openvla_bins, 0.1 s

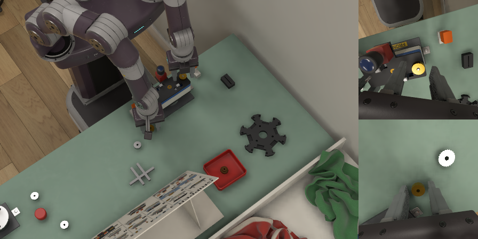R -97 26 2003, 2 42 90, -97 21 -8, 38. L 12 -150 1971, 2 44 90, 98 -18 6, 46. Base. Camera 1833, -3 -43 -90

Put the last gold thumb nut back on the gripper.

128 129 129 128 128 128 1 131 122 125 126 119 118 126 128 128 128
